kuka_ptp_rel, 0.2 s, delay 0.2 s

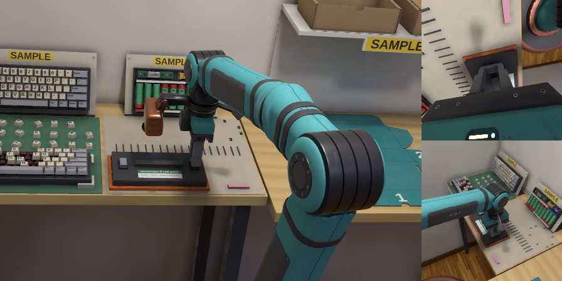R joints 10 -20 125 0 75 -79, 442 -65 51, 0 0 -100, -94 35 0, 27. Camera -721 670 917, 72 -48 -51, -49 -86 12

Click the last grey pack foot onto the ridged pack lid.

PTP_REL {A1 0.07, A2 -0.01, A3 0.30, A4 0.00, A5 -0.29, A6 -0.07}
GRIP(0.0)
